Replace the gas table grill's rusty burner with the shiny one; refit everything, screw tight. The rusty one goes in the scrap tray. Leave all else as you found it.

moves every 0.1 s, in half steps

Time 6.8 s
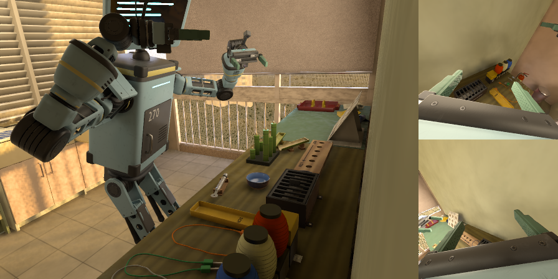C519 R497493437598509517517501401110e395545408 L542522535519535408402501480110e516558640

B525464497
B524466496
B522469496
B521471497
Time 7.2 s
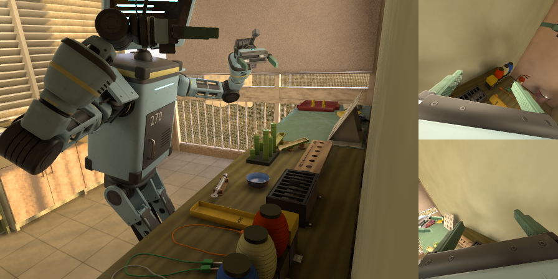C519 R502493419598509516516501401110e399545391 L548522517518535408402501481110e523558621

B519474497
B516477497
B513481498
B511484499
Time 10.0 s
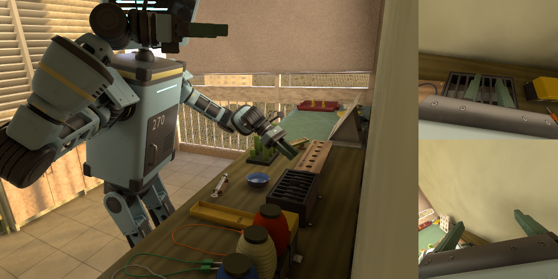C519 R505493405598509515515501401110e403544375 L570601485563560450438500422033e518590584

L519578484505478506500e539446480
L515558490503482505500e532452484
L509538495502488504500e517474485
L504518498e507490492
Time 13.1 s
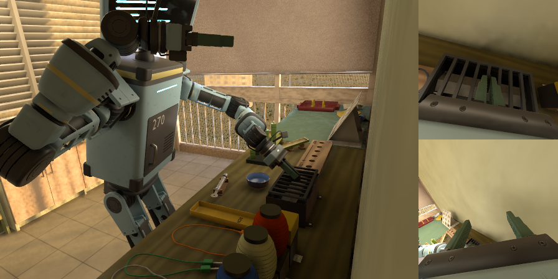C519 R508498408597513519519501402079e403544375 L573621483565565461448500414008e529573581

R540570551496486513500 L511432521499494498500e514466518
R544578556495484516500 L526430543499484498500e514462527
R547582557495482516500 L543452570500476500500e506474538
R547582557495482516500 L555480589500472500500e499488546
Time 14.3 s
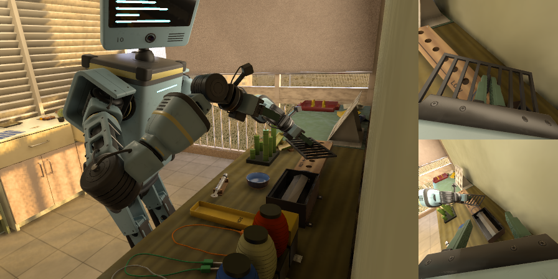C519 R537550444574547547554501416073e442565383 L604609535576565504506500400008e529563602

R543580552491484514500 L539550572502476499500e493518504
R543580552491484514500 L525576548501484497500e492530493
R541582553489482513500 L508590520e492538484
R541576553488482511500 L502580504500498500500e492534480
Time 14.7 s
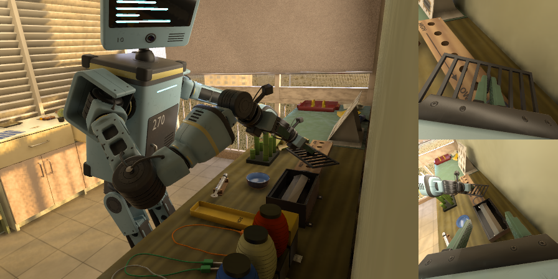C519 R548569458561559553566500425073e454570391 L610626547575565514519500402008e527569601

R541576553489484513500 L498562496e494528480
R543580552489484513500 L496542497e495518487
R543580552489484510500 L496518497
R543576552489484510500
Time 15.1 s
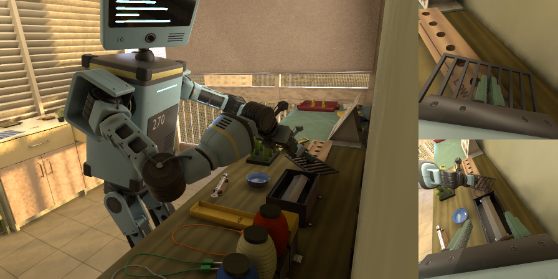C519 R558587469548569554575500433073e466574402 L610634547575565514519500402008e526573598

R541580553488484511500
R540578551487484509500
R542578551487484509500
R540578547487484509500
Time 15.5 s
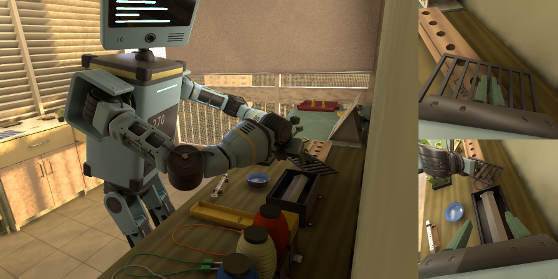C519 R567604480536577553582501443073e478574416 L610634547574565514519500402008e526573598

R532578540489488505500
R522570529491492505500
R512554514495496503500
R505534504
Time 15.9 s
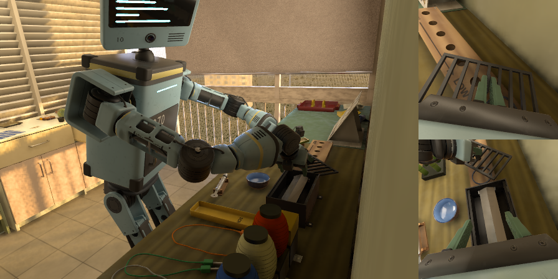C519 R572618486530581550586500448073e484575429 L610634547574565514519500402008e526573598

R499518498
hold
hold
hold
hold
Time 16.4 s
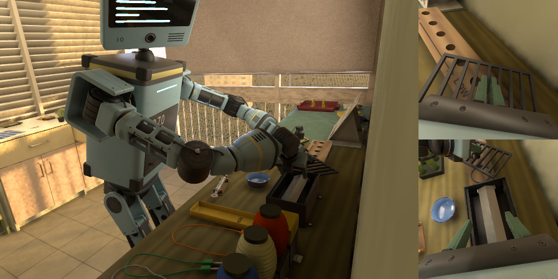C519 R572619486530581550585500448073e484576429 L610634547574565514519500402008e526573598

L499502498501500497500
L500506500
L500508500e504496495
L502506499e506492495
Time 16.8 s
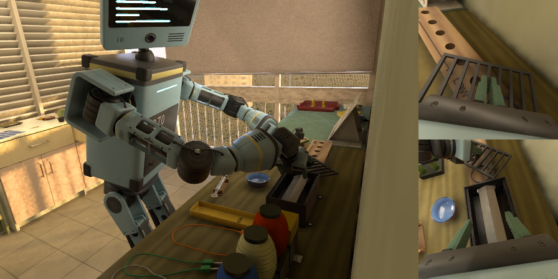C519 R572619486530581550585500448073e484576429 L610636547575564515519500402008e526574597

R500500500 L501506497501502497500e504496495
L499508498e503498496
L500508500e502500495
L500506500e502500495
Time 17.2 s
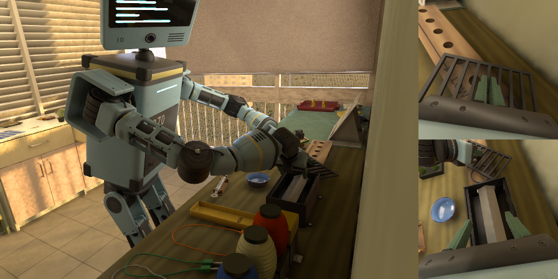C519 R572619486531581550585500448073e484576429 L611638546576564514518500402008e526573596

L497508499e502500495
L498508501e502500495
L498508501e502502495
L500498500
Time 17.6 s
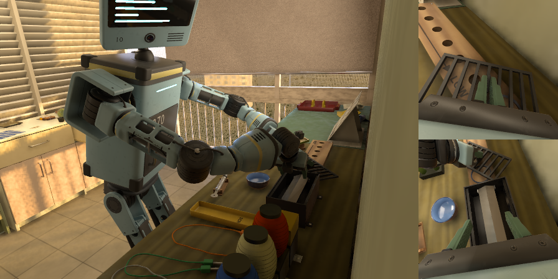C519 R572619486531581550585500448073e484576429 L610639546575564514518500402008e527573595

L498496501
hold
hold
hold
hold
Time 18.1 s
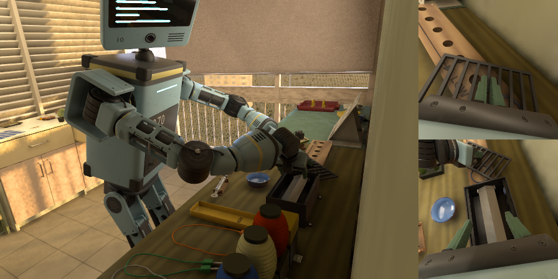C519 R572619486530581550585500448073e484576429 L610639547576564514518500402008e527573596

L500500500500500500518
hold
hold
hold
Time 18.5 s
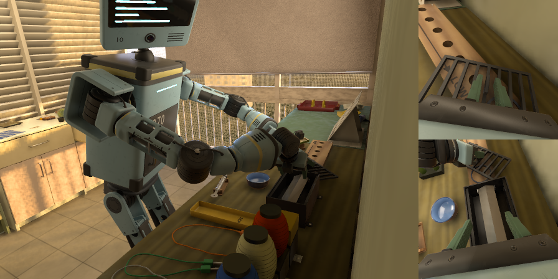C519 R572619486530581550585500448073e484576429 L610639546576564514518500402026e527573596

L498500501
L500492500
L500480500
L500464500
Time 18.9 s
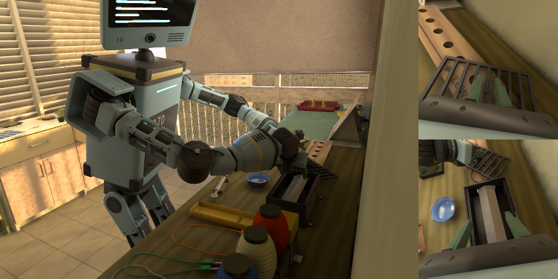C519 R572619486530581550585500448073e484576429 L610637546576564514518500402026e527572596

L500450500
L500442500
L500444500
L502456499
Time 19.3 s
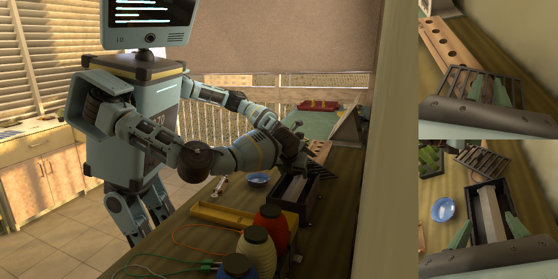C519 R572619486530581550585500448073e484576429 L610626546576564514518500402026e528567600

L501470502
L500486500
hold
hold
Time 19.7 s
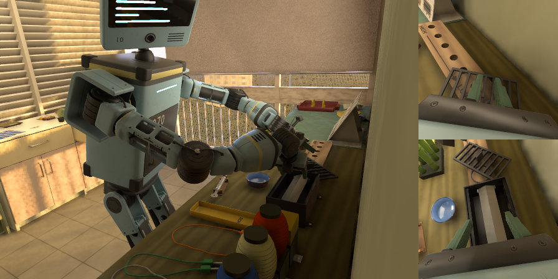C519 R572619486530581550585500448073e484576429 L610622547576564514518500402026e528565601

R502514499 L500498500
R506528499
R506544499500498500500
R508548498
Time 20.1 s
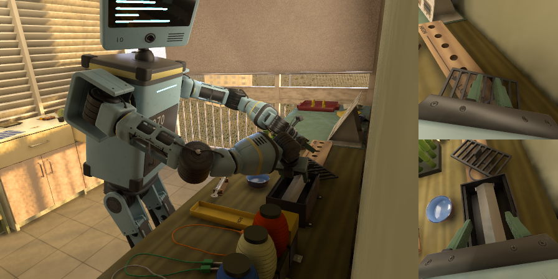C519 R572624486530581550586500448073e484578431 L610622547576564514518500402026e528565601

R506544499
R503534501
R500528500
R500524500
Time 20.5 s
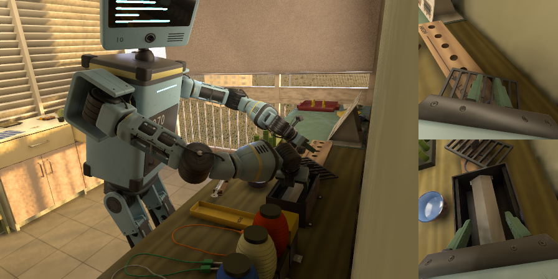C519 R573633485530581550586500449073e484580435 L610621547576564514518500402026e528565601

R500514500
hold
hold
hold
R499500498500500500460
